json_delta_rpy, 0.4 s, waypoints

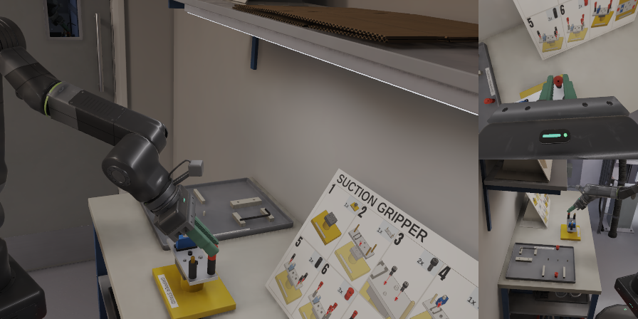R 324 -543 146, 49 -45 -75, -68 -74 0, 18. Base. Camera -212 -1095 644, 68 63 -38, 69 -72 6

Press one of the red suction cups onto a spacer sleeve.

{"arm": {"position": {"x": 0.1, "y": 0.3, "z": -5.3}, "rotation": {"roll": 0.5, "pitch": 0.3, "yaw": 0.2}, "grip": 0.07}, "base": {"forward": -0.1, "left": -0.2, "turn_left": 0.0}}
